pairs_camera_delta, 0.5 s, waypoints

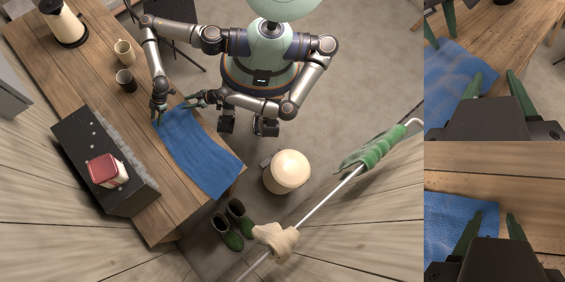R -272 -101 1314, -26 59 76, -63 -70 33, 42. L -130 -190 1343, -80 8 59, 18 -91 37, 42. Camera 1224, -2 -32 -95

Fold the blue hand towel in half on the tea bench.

R: position x=-1 y=+1 z=+3 rotation rx=+0.0 ry=+0.5 rz=-0.2 grip=-41 | L: position x=+0 y=+1 z=+3 rotation rx=+0.5 ry=+0.6 rz=-0.3 grip=-42
